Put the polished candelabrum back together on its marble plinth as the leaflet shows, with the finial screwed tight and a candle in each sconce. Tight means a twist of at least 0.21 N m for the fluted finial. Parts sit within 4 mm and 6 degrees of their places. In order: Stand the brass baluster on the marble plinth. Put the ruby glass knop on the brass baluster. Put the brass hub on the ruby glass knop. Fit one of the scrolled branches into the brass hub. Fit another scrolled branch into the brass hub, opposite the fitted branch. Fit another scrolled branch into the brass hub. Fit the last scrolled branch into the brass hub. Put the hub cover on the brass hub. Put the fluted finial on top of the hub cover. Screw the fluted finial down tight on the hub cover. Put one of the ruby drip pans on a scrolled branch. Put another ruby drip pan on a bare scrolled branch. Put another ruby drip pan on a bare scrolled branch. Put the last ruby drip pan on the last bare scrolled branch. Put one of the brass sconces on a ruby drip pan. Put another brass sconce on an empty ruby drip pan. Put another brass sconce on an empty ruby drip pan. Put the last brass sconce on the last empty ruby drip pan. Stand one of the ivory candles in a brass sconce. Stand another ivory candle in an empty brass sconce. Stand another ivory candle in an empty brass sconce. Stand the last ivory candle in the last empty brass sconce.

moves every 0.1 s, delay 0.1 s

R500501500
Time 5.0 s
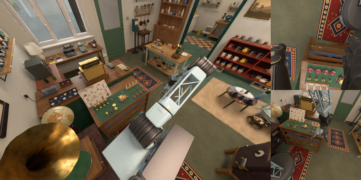C549 R608743440500600500432500427153t500408676i530590678m500590678r470590678e603585367 E453550

E510500
E535499
E569499
E599498
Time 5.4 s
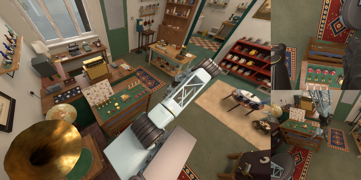C549 R632743427500600500424500435153t500408676i530590678m500590678r470590678e618585355 E460549

E615498
E612498
E591499
E556499
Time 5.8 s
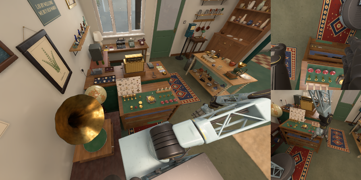C549 R706743348500600500403500477153t500408676i530590678m500590678r470590678e661586290 E487549

hold
hold
hold
hold
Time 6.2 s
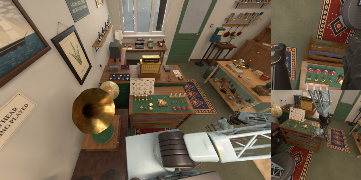C549 R716743328500600500401500486153t500408676i530590678m500590678r470590678e666586275 E492549

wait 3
B500500495
B500500488
B500500479
R500501499 B500500472
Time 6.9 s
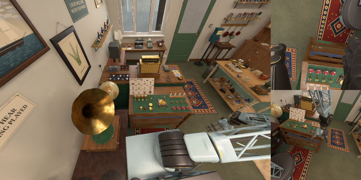C549 R716743328500600500401500486153t500408676i530590678m500590678r470590678e666586273 E492549

B500500464
R500501499 B500500456
B500500449
B500500444
